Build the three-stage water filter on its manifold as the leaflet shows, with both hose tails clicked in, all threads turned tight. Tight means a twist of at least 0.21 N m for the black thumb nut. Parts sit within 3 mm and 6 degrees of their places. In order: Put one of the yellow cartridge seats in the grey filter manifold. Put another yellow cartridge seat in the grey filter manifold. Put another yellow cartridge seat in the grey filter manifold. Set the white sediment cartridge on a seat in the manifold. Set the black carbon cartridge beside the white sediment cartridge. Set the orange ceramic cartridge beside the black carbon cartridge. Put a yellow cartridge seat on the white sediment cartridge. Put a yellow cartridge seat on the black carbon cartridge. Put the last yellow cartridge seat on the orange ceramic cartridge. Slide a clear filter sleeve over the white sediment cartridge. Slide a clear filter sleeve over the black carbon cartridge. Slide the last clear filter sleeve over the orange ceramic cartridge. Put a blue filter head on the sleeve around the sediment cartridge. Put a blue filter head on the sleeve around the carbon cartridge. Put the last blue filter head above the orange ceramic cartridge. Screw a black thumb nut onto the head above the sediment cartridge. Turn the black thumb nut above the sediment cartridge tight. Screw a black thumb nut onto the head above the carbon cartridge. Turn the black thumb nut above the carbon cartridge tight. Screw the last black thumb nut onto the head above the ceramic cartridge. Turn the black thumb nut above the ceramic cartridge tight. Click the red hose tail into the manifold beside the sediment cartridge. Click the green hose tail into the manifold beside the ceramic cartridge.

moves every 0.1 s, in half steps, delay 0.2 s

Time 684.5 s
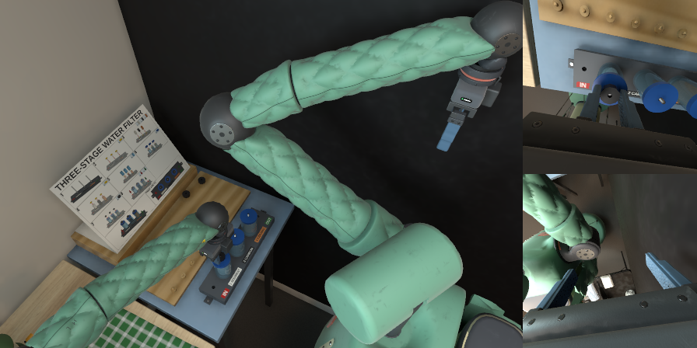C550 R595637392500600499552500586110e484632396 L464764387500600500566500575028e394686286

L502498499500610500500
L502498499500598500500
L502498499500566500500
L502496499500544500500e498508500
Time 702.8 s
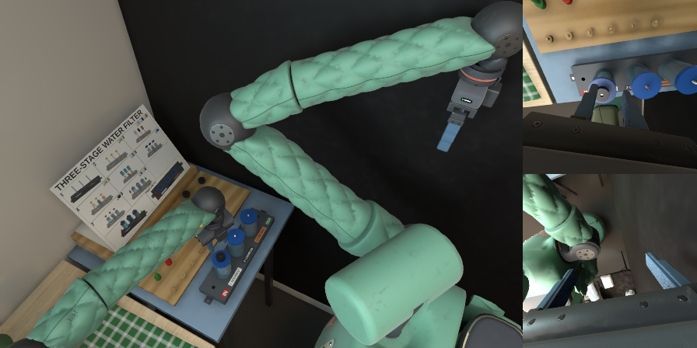C550 R595637392500600500552500586110e484632396 L461754398500600500572500570038e397682295

L470520610501474502500
L470526610501472502500
L470530608502472500500
L470536608502474500500
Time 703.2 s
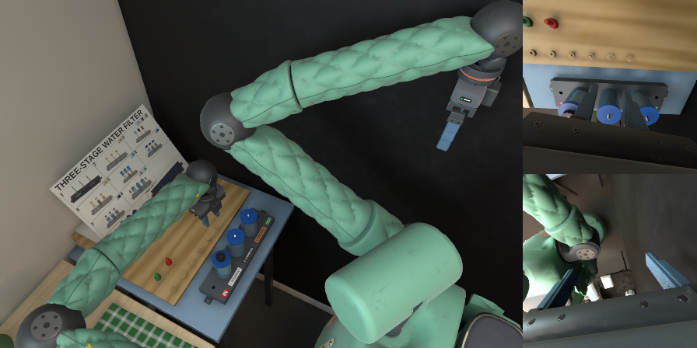C550 R595637392500600499552501586110e484632396 L454757422500600499557501582038e402685312

L468540607502474500500
L471540606501472502500e544538588
L469544606501472502500e548542587
L471544606502474500500e555546593
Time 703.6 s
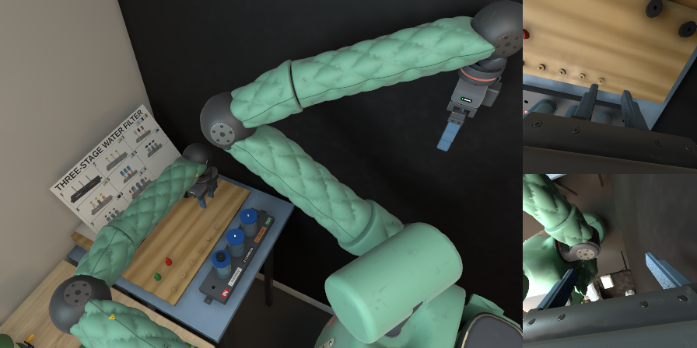C550 R595637392500600499552501586110e484632396 L448764444501600499541501591038e410692328

L470546602502474500500e557552585
L470546600502474500500e564558589
L475544591501476502500
L478540579501478502500
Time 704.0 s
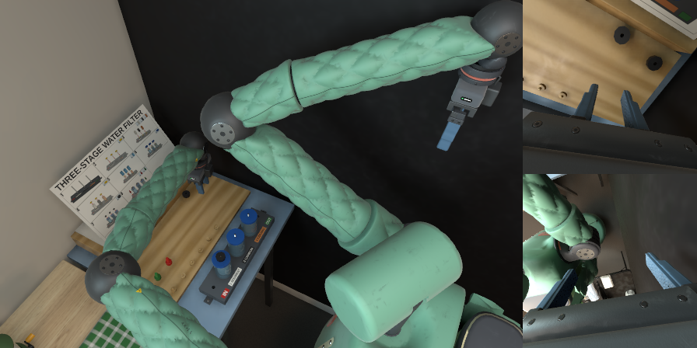C550 R595637392500600499552501586110e484632396 L442774466501600499522501597038e421700346

L483530560503484503500
L488522538504488501500
L493512519502494500500
hold
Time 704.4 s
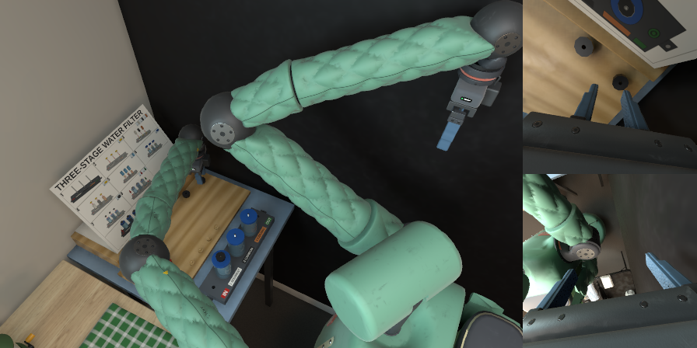C550 R595637392500600499552501586110e484632396 L438781482500600499509501600038e431707357

hold
hold
hold
L502516500500498500497
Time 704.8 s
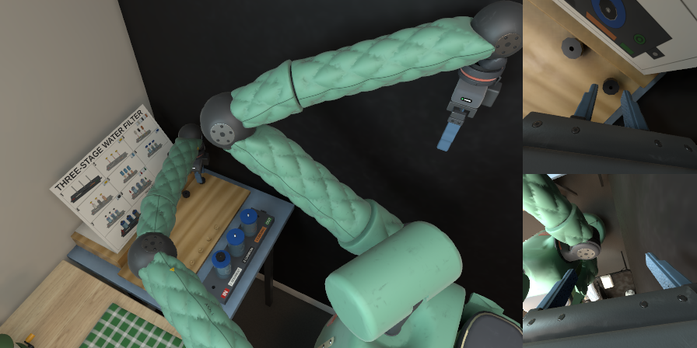C550 R595637392500600499552501586110e484632396 L437783483501600500507500600038e432708358

L502532500
L502534499501498502500
L499522498
L499510496
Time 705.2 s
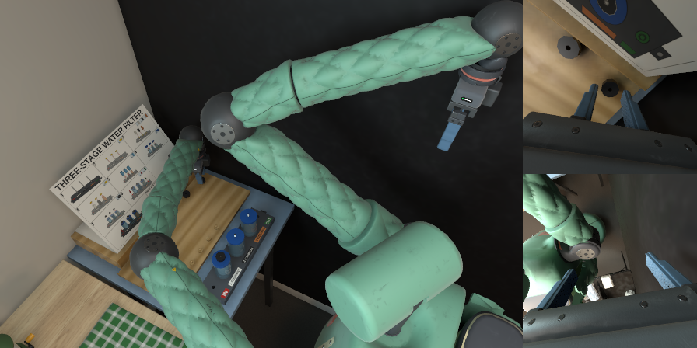C550 R595637392500600499552501586110e484632396 L437787484501600499506501600035e433711359

hold
L501496496
hold
hold
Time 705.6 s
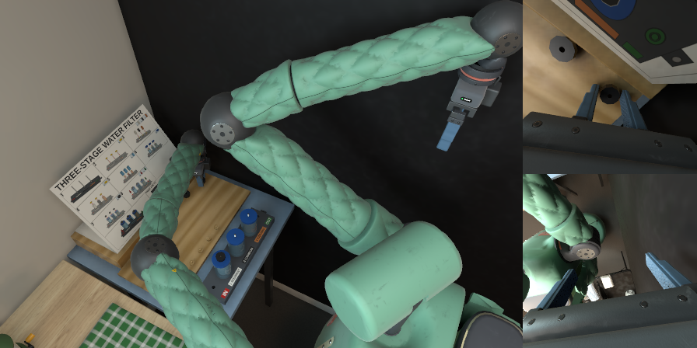C550 R595637392500600499552501586110e484632396 L437790484499600500505500600035e433711358

hold
hold
L501496496500500500488
hold
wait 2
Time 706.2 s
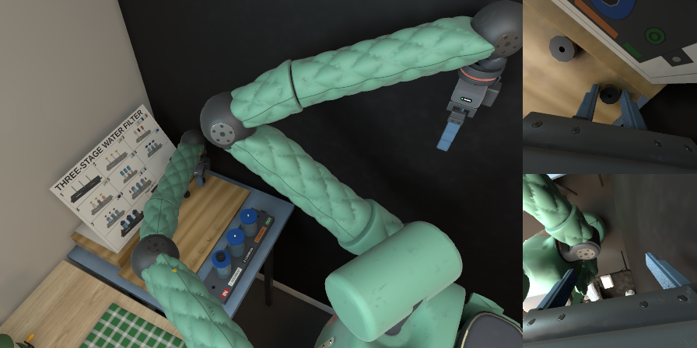C550 R595637392500600499552501586110e484632396 L437790484499600500505500600029e433712359

L501494496500500500493
L504482493500496500504
L508468484500490500500
L518458463500482500500
L525454444500474498500
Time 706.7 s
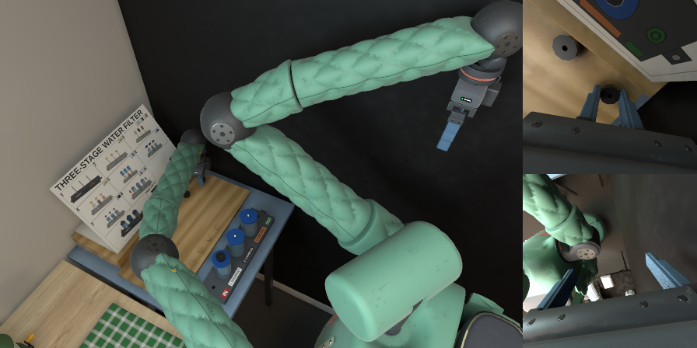C550 R595637392500600499552501586110e484632396 L438787483499600500502500600029e432710357

L533452428500466498500
L539454419500462498500
L543456414500460500500
L543458412498458500500
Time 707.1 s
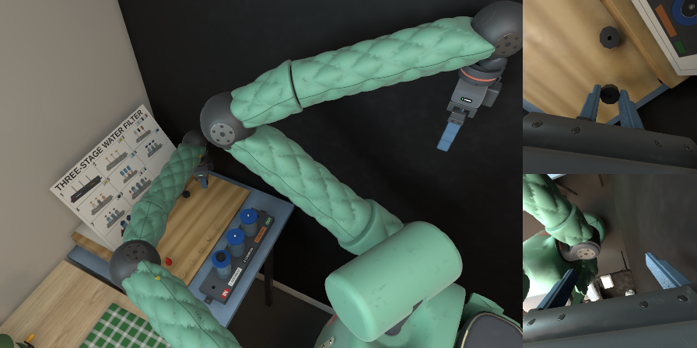C550 R595637392500600499552501586110e484632396 L444779470500600501481499598029e422701347

L545462414498460500500e469460451
L545462412499460498500
L544464410500460498500
L542464408500458500500
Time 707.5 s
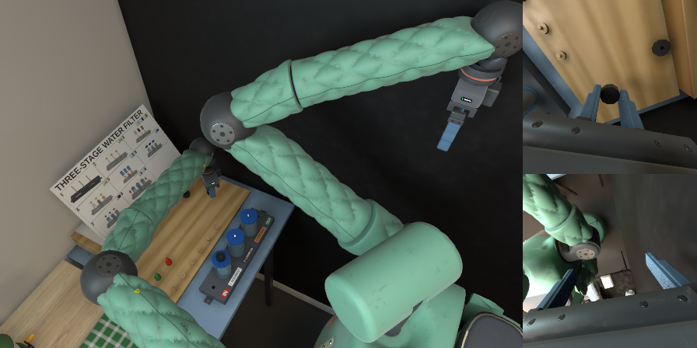C550 R595637392500600499552501586110e484632396 L453771453500600500454500589029e414690335

L544464410498460500500
L546466411498460500500
L546468411499460498500e483464452
L544470408500458498500
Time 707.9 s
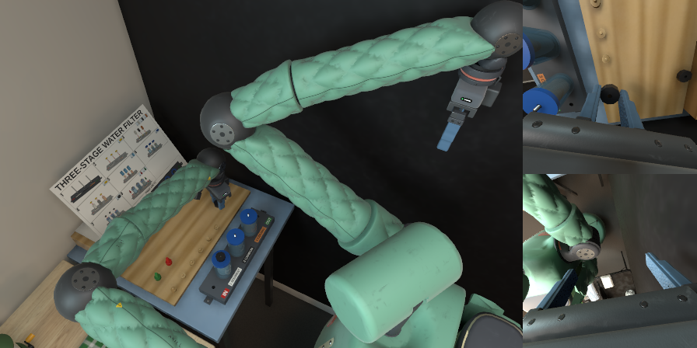C550 R595637392500600499552501586110e484632396 L461765435499600500431499572029e409681323

L544472410500460500500
L543476412498462500500
L538482423498466500500
L532490438500472498500
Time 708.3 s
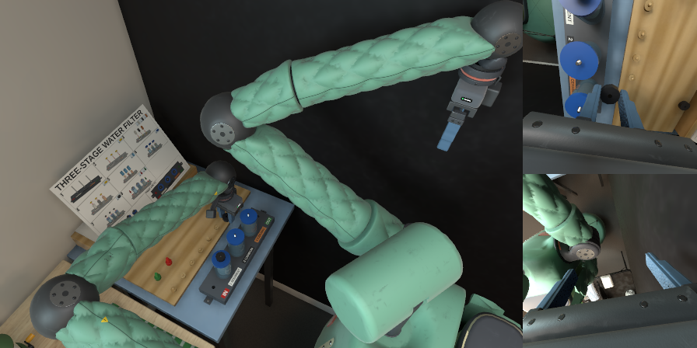C550 R595637392500600499552501586110e484632396 L470760417500600500414499550029e407672313

L522500456500480500500
L513506472498488500500
hold
L503500495
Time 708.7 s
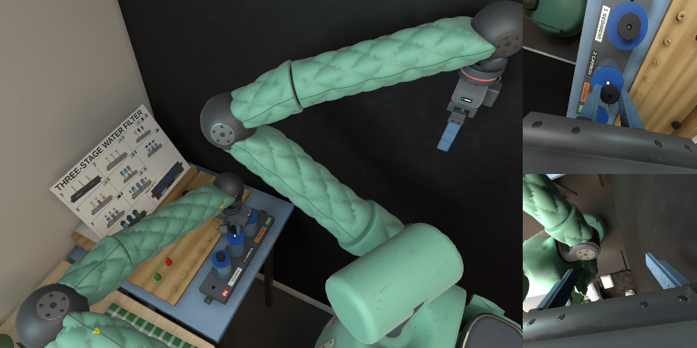C550 R595637392500600499552501586110e484632396 L475760407500600500407500536029e406669309

hold
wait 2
L500500498
L500502498
L500506498
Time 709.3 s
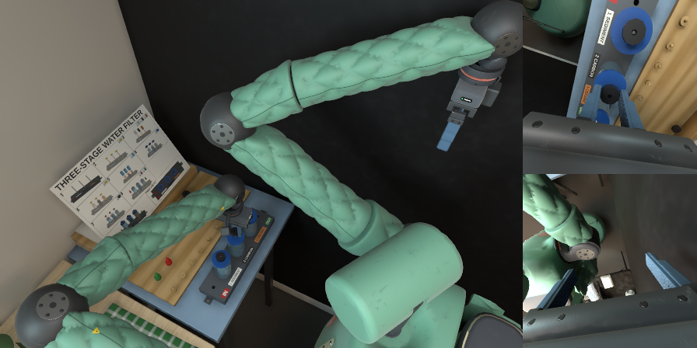C550 R595637392500600499552501586110e484632396 L475760407500600499407500536029e406669308

L501506496e500504502
L501508496e498506501
L500508498
L502508499
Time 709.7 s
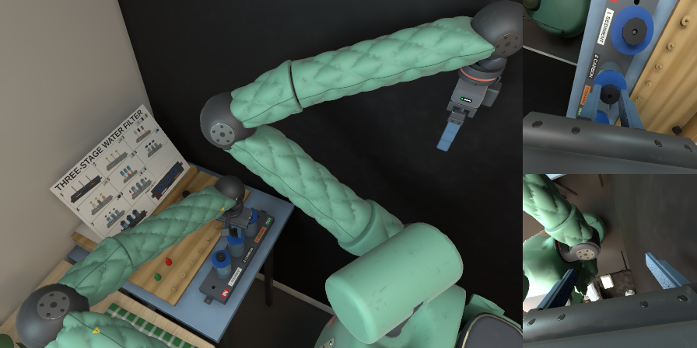C550 R595637392500600499552501586110e484632396 L475762407500600499407500536029e406669309

L502508499
hold
L503502497
hold
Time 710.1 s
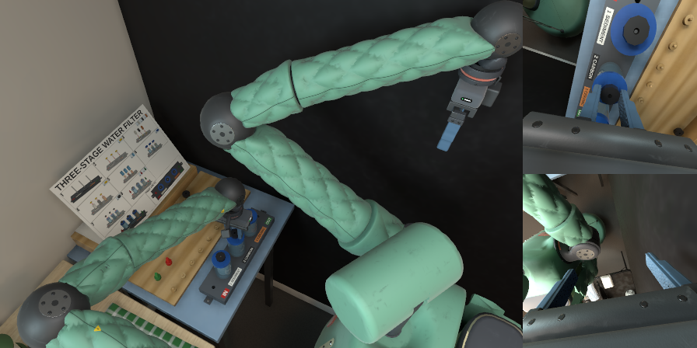C550 R595637392500600499552501586110e483632396 L475763407500600500407500536029e406670309

hold
L503500497502544500500
L503500497502590500500
L503498497500614500500e485542496
L503498497500618500500
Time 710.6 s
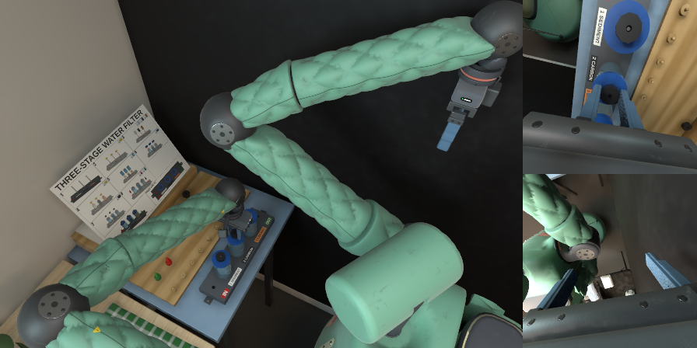C550 R595637392500600499552501586110e483632396 L475763407500600500420500561029e405673309

L503496497500616498500e488536497
L503496497500618498500
L503496497500618500500
L503496497500618500500
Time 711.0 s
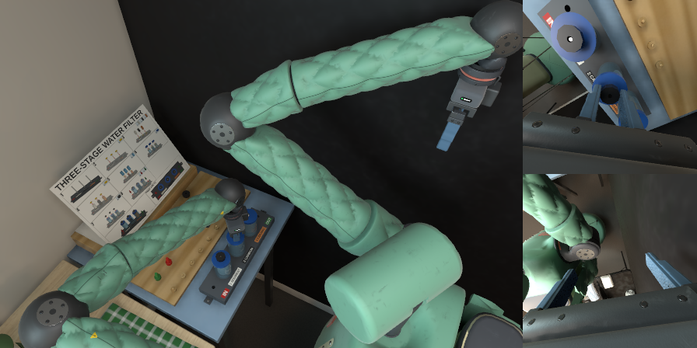C550 R595637392500600499552501586110e484632396 L475763407500600500491500600029e403679308

L503496497500616500500e490534498
L503496497500616500500
L503496497498616500500
L503496497498616500500e492532500
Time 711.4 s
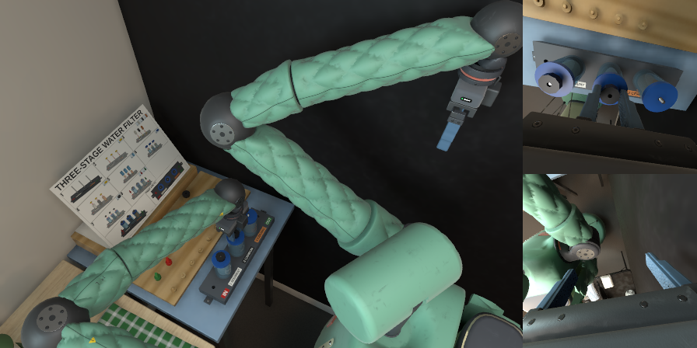C550 R595637392500600499552501586110e484632396 L475763407500600500567500575029e401685308

L503496497500616500500
L503496497500616500500e494526499
L503496497500616500500
L503498497500610500500
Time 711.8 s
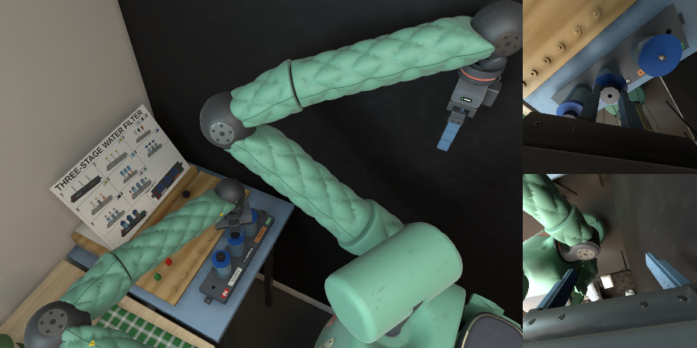C550 R595637392500600499552501586110e484632396 L475763407500600500600500503029e400690308

L503496497500570500500
hold
hold
hold
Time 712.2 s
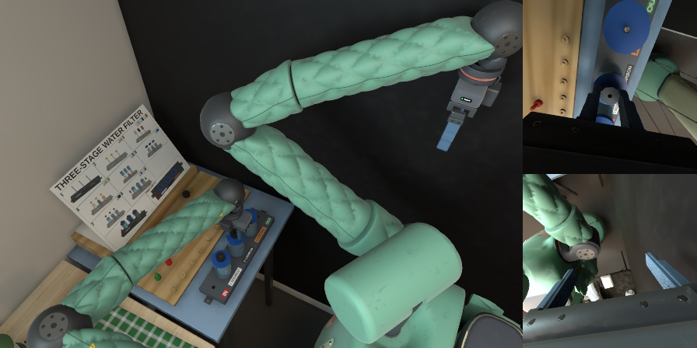C550 R595637392500600499552501586110e484632396 L475763407500600500588500452029e399693308

L503496497500500500510
hold
hold
L500498498
L500498498500476500500e500498500
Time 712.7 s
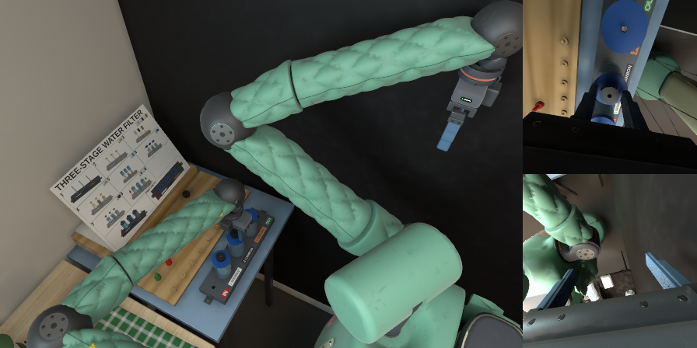C550 R595637392500600499552501586110e484632396 L475763407500600500587500452039e399693308

L500498498500434500500
L500498498500400500500e504484501
L502498499500390500500
L502494499500392500500
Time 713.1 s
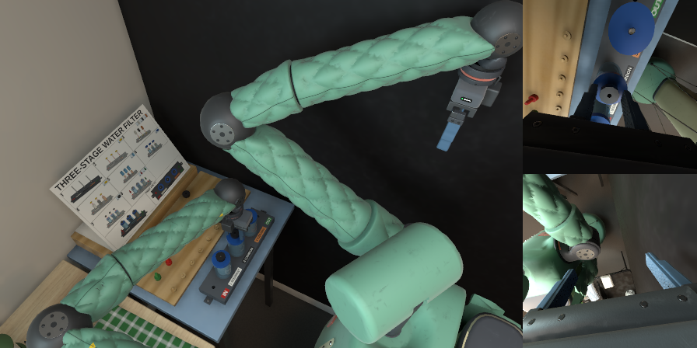C550 R595637392500600499552501586110e484632396 L475764407500600500598500480039e400690308

L500496498500390500500e500490498
L500498498500388500500
L500498498500390500500e502484499
L500498498502388500500
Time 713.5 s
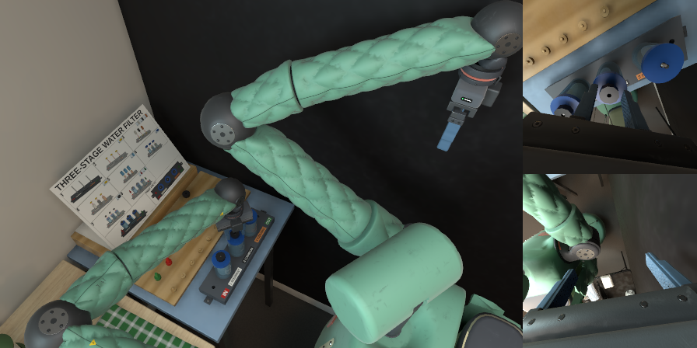C550 R595637392500600499552501586110e484632396 L475763407500600500584500554039e401686308

L501496496502388500500e505478497
L503496497500388500500
L502496499500390500500
L500498498500388500500e504482499
